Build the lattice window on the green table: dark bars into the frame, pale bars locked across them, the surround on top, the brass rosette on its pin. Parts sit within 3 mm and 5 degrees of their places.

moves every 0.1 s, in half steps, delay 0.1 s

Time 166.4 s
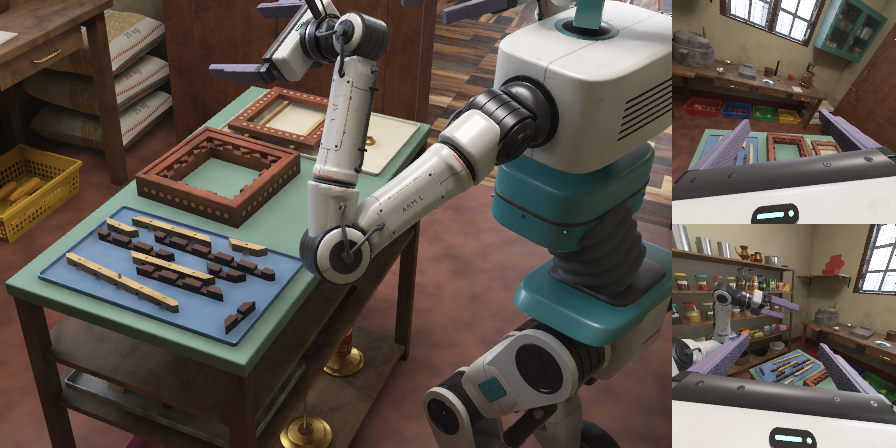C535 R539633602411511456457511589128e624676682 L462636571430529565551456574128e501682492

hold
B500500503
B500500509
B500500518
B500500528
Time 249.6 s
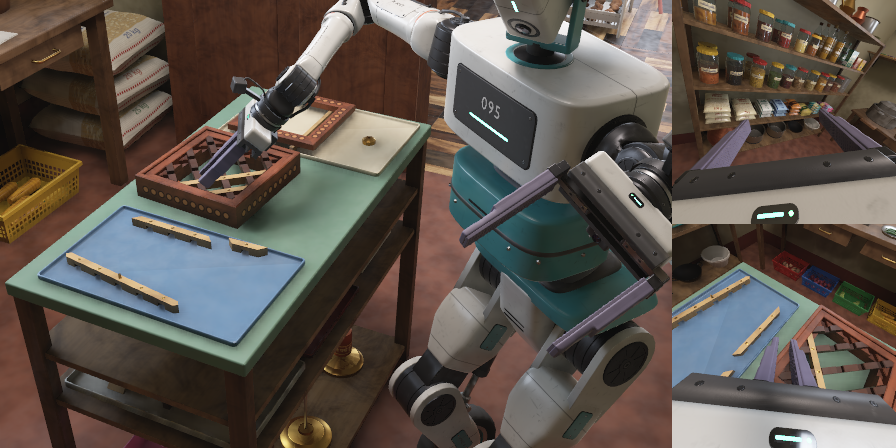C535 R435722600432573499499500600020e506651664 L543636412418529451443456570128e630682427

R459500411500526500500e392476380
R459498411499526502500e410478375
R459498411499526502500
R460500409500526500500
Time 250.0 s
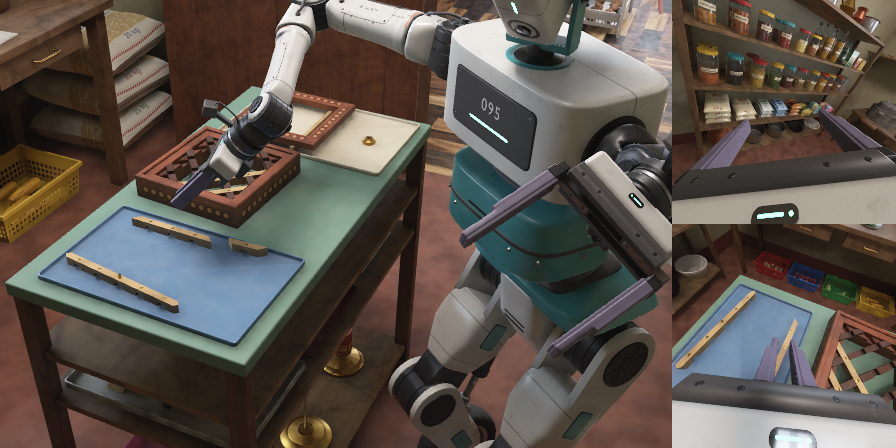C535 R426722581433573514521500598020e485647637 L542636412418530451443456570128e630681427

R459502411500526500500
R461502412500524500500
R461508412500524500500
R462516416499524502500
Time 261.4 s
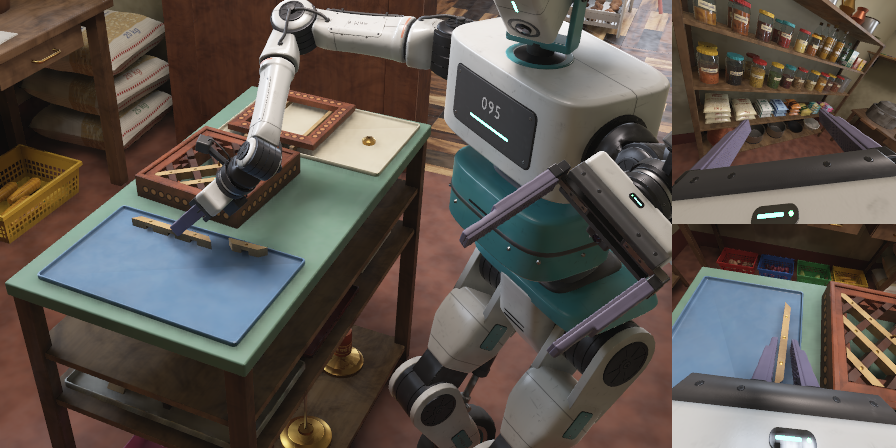C535 R428739586438573530543500590024e483655632 L542636412418529451443456570128e630682427

hold
hold
hold
hold
R499500502500500500476
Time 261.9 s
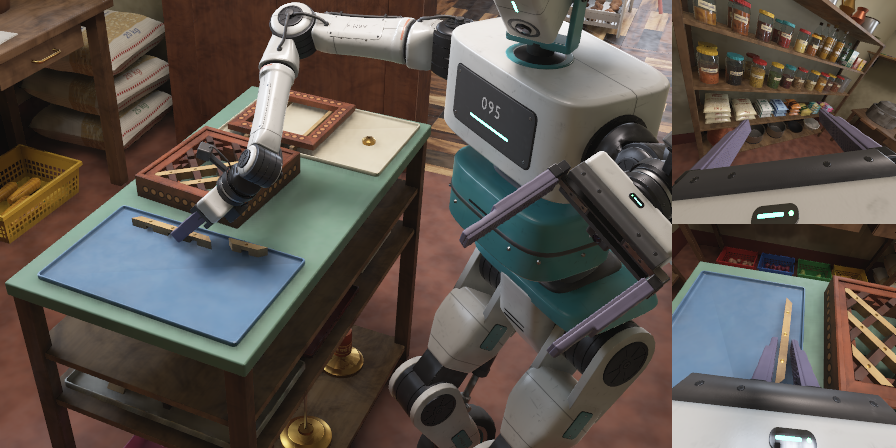C535 R428741586438573529543500590024e483655631 L542636412418529451443456570128e630682427

hold
R500500500
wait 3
R500498500
R500488500
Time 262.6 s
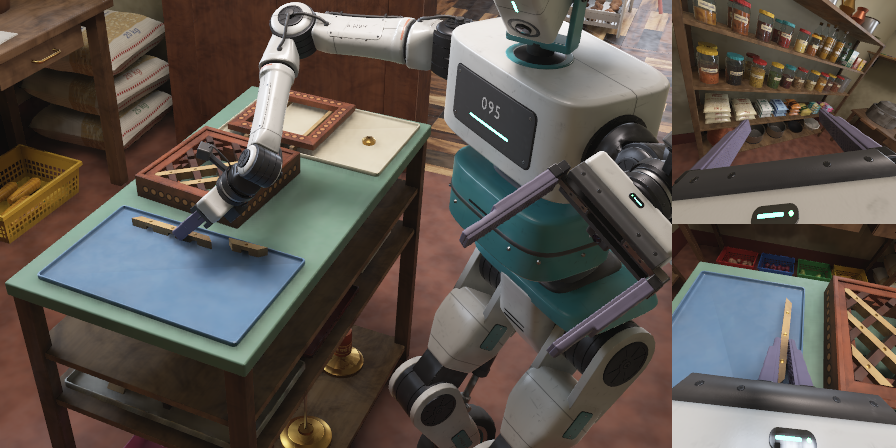C535 R428741586439573529543500590013e483655631 L542636412418529451443456570128e630682427

R498476499
R500464500
R502454501
R502442512500498500500
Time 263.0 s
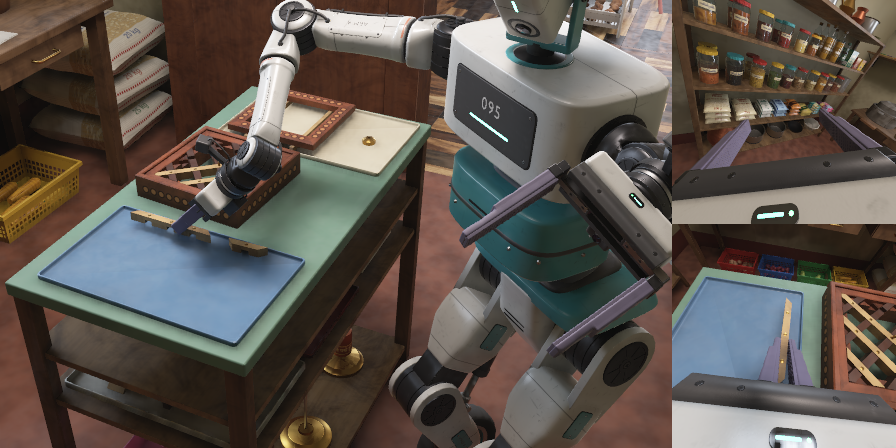C535 R428734586438573529543500590013e484652634 L542636412418529451443456570128e630682427

R504438526501492498500
R510444554500482500500
R514456580500476500500
R517474592500472500500
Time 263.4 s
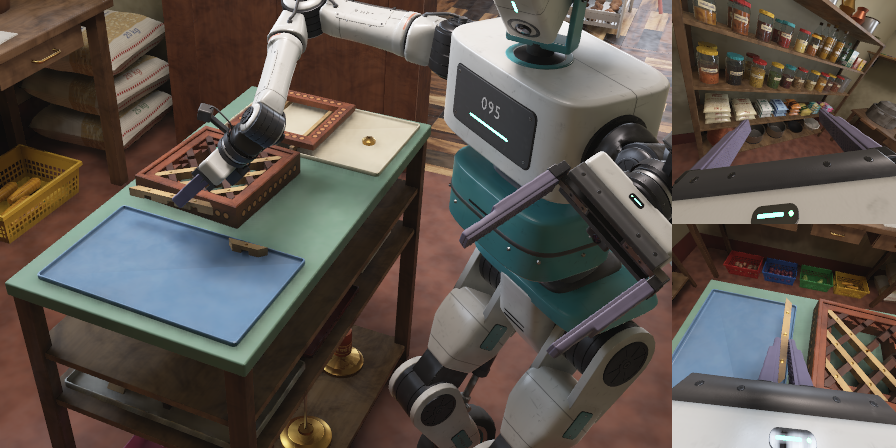C535 R429722595436573523534500594013e494649652 L542636412418529451443456570128e630682427

R519486595500470500500
R520494596500468500500
R521498598500468500500
R521500598500470500500e648542565
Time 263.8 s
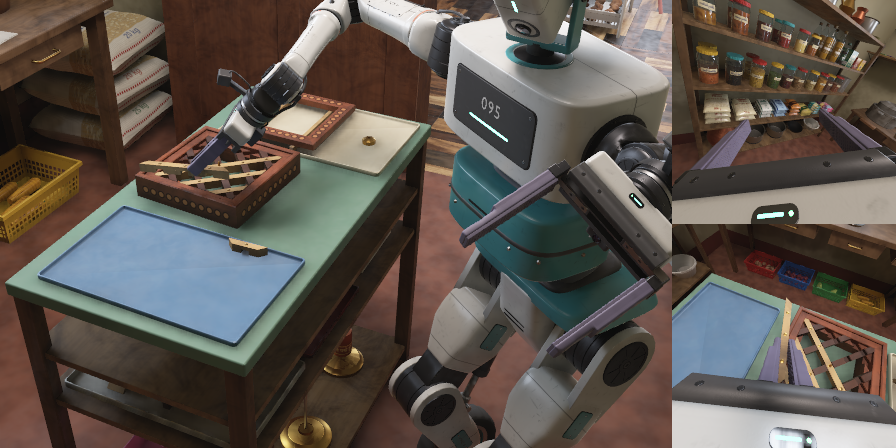C535 R434719616433574507510500599013e523655675 L542636412418529451443456570128e630682427

R523504599500470500500
R522508596500468500500
R522512596502468501500
R519520588502472501500
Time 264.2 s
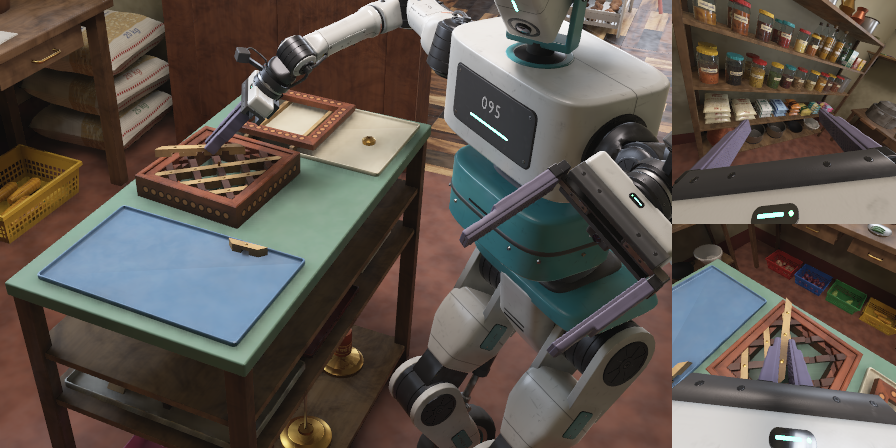C535 R439720637433574490487501599013e551660681 L543636412418529451443456570128e630682427

R516528576502476501500e547494502
R510532548502484501500e522500500
R506530522
R503518508
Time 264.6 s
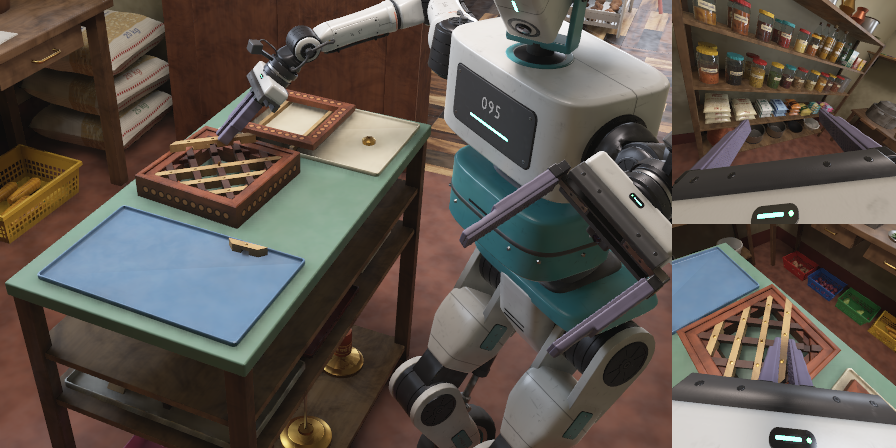C535 R442726651435573481472500596013e557659682 L543636412418529451443456570128e630682427

R502506501500498500500
hold
hold
R502504496
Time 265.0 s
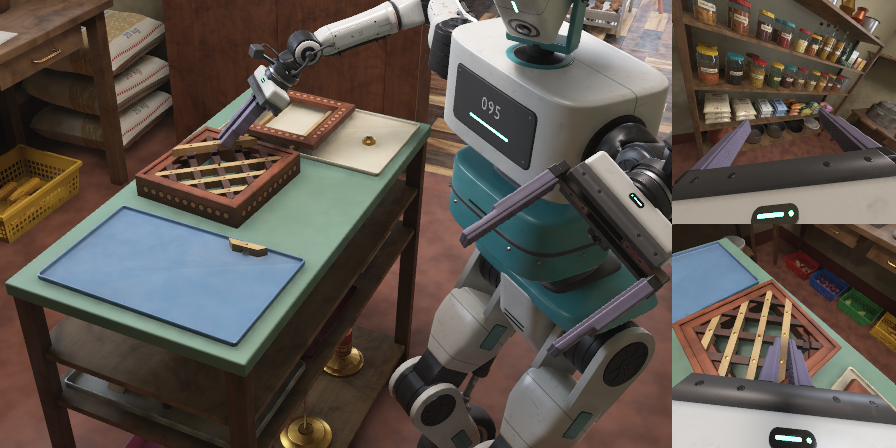C535 R442728652435573480472500596013e557659682 L542636412418529451443456570128e630682427

R502510494
R502514496
R501516498
R499512502
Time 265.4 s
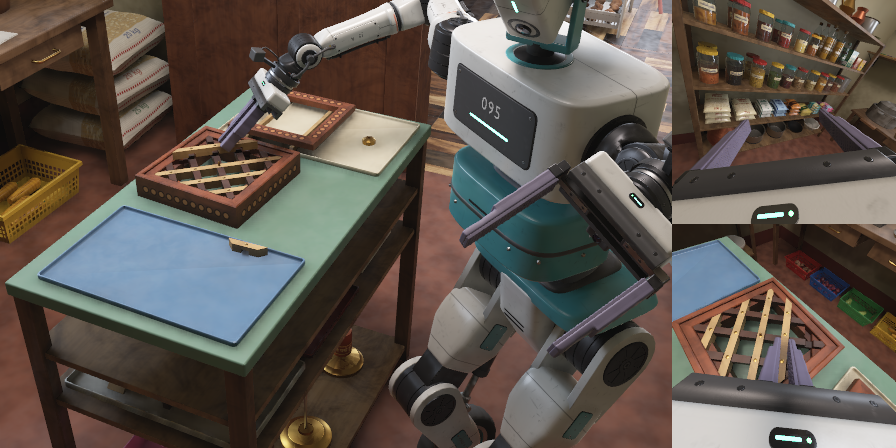C535 R442730651435573480472500596013e556659682 L542636412418529451443456570128e630682427

R498510506
R500512504
R499514502
R500516500
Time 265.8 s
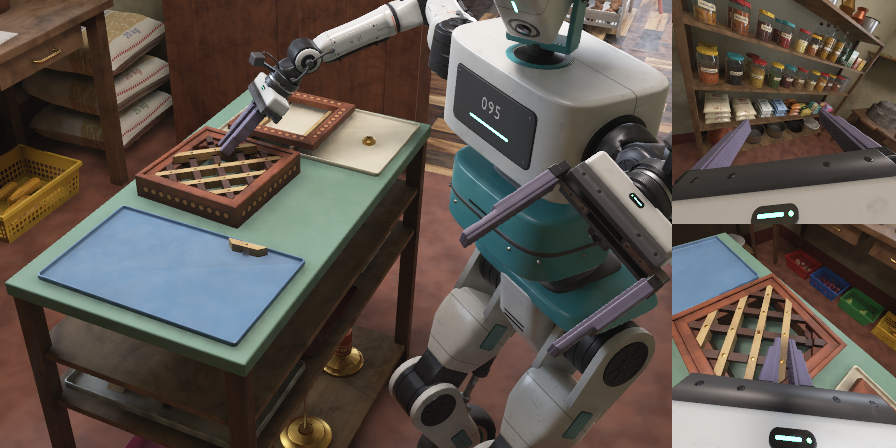C535 R442733651435573480471500596013e555659682 L542636412418529451443456570128e630682427

R501516498
R500510500
hold
hold
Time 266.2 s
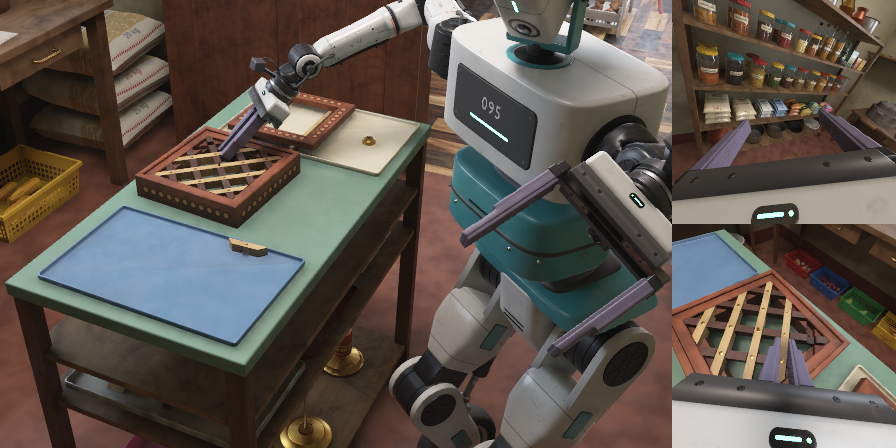C535 R442735651434573480471500596013e554659682 L543636412418529451443456570128e630682427

R500502500500500500500
hold
hold
hold
R500500500
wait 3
R500500500500500500510
R500500500500500500507
hold
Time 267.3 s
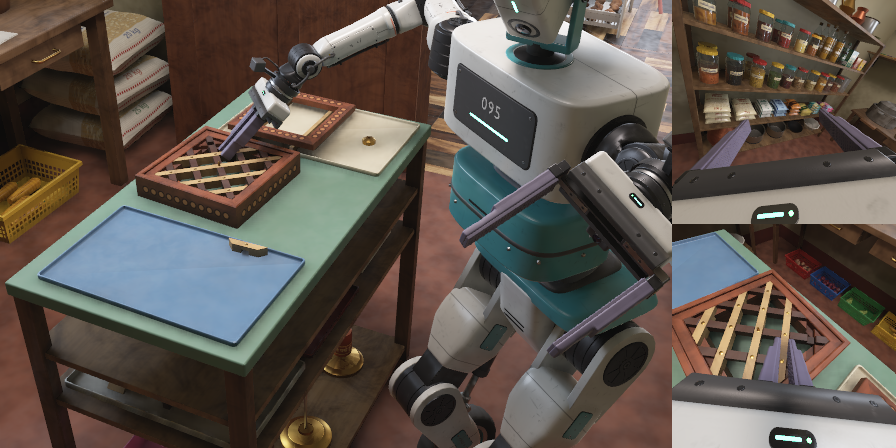C535 R442735651434573480471500596013e555659682 L542636412418529451443456570128e630682427

hold
hold
R500494500
R500484500501500498500
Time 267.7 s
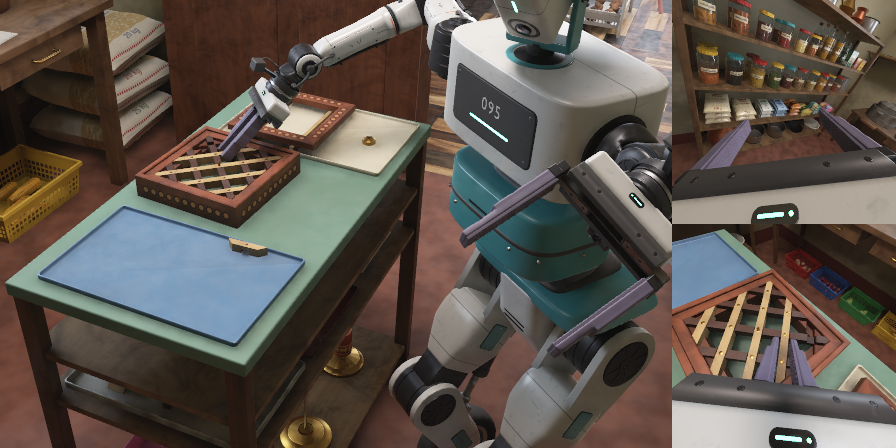C535 R442734651434573481471500596020e555659682 L542636412418529451443456570128e630682427

R500472500
R500460500
R500456500
R500458500
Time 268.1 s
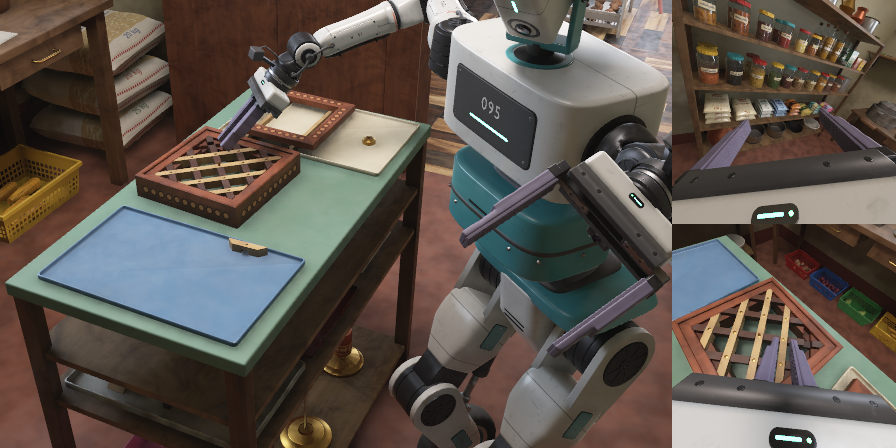C535 R442726651435574481472500596020e557657682 L543636412418529451443456570128e630682427

R502470486500490500500e504502500
R505486463501472498500e494510500
R508498445502456496500e478510500
R511502433502444496500e466510499
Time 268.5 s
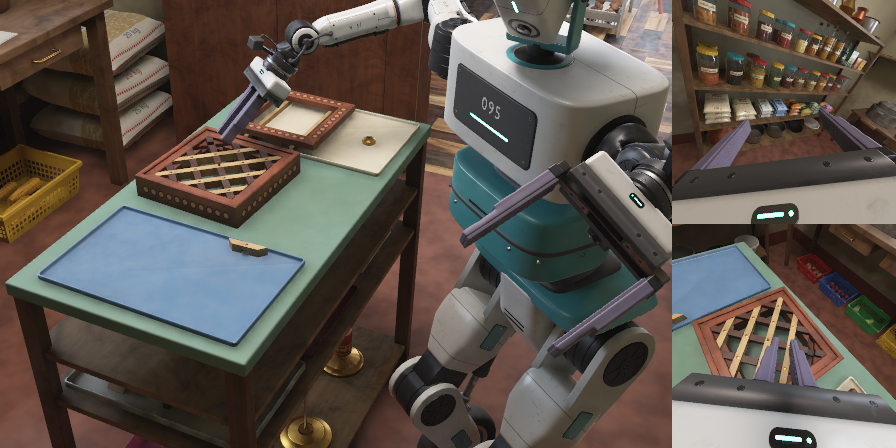C535 R443722644441575469454500589020e555659682 L543636412418529451443456570128e630682427

R513500427502440496500e456512497
R514500426501438498500e448506495
R516502426503438499500e442502493
R517502429503440497500e435496490
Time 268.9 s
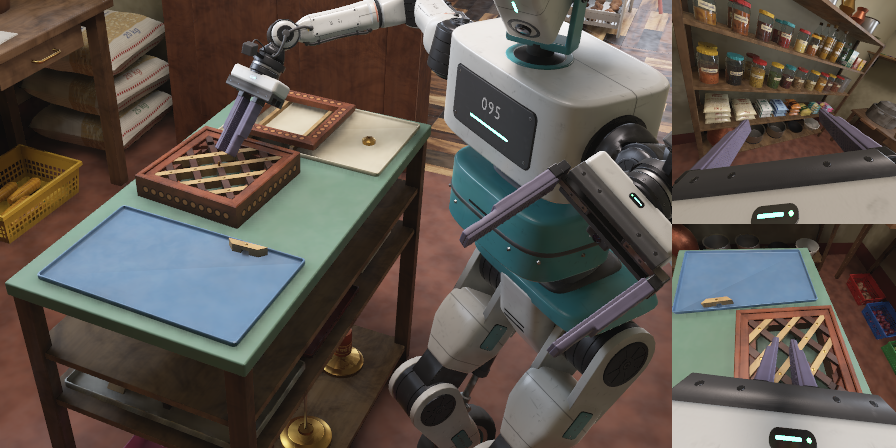C535 R446723628462576447419500558020e544660681 L542636412418529451443456570128e630682427

R518500432503440497500e430492486
R517500433505440498500
R517500435504440500500
R518502436504438500500
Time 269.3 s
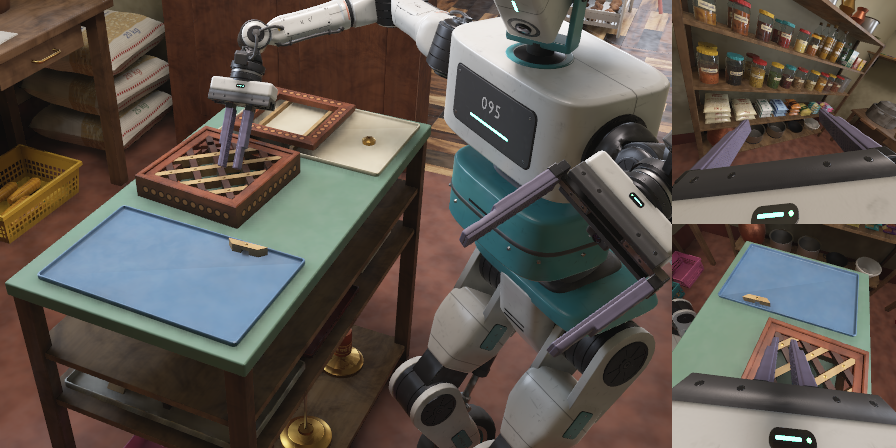C535 R450722613490579439401500516020e528657676 L543636412418529451443456570128e630682427

R518502436504438500500
R518502438504440500500
R517500440504440502500
R515500439504440502500
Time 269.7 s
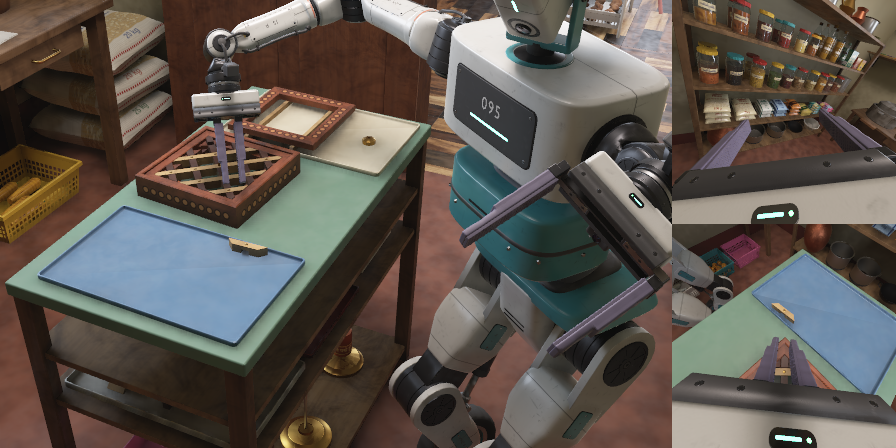C535 R454723599518580443405500469020e509651666 L542636412418529451443456570128e630682427

R514502441504440502500
R514502441503440503500
R515504443503440503500e439488424
R513508445503442503500e442488417
